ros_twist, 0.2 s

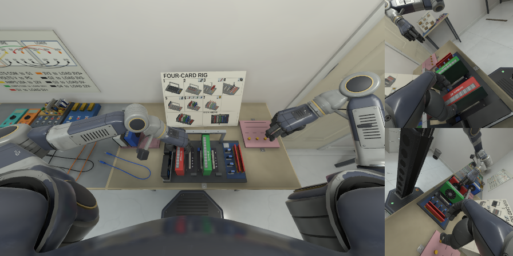R 346 -333 206, 1 0 -100, -18 98 0, 38, tips 15 20 124, 24 73 126, 7 73 126, -10 40 66, -21 39 60. L 317 53 131, -1 1 -100, 1 100 1, 34, tips 14 -22 124, 23 -71 125, 5 -72 125, -10 -43 56, -21 -37 57. Base. Head 0 57. Camera 103 -1 645, 54 0 -84, 0 -100 0

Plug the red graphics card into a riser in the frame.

right_twist: {linear: {x: 0.000, y: 0.000, z: 0.000}, angular: {x: 0.00, y: 0.00, z: 0.00}}
right_gripper: {position: 0.038}
right_thumb: {thumb_x: 0.000, thumb_y: 0.000, thumb_z: 0.000}
right_index: {index_x: 0.000, index_y: 0.000, index_z: 0.000}
right_middle: {middle_x: 0.000, middle_y: 0.000, middle_z: 0.000}
right_ring: {ring_x: 0.000, ring_y: 0.000, ring_z: 0.000}
right_little: {little_x: 0.000, little_y: 0.000, little_z: 0.000}
left_twist: {linear: {x: 0.038, y: 0.057, z: 0.099}, angular: {x: 0.00, y: 0.00, z: 0.00}}
left_gripper: {position: 0.039}
left_thumb: {thumb_x: 0.000, thumb_y: 0.005, thumb_z: 0.000}
left_index: {index_x: 0.000, index_y: -0.011, index_z: 0.000}
left_middle: {middle_x: 0.000, middle_y: -0.006, middle_z: 0.000}
left_ring: {ring_x: 0.000, ring_y: 0.000, ring_z: 0.000}
left_little: {little_x: 0.000, little_y: 0.000, little_z: 0.000}
cmd_vel: {linear: {x: 0.000, y: 0.000}, angular: {z: 0.00}}
head: {pan: 0.00, tilt: 0.00}
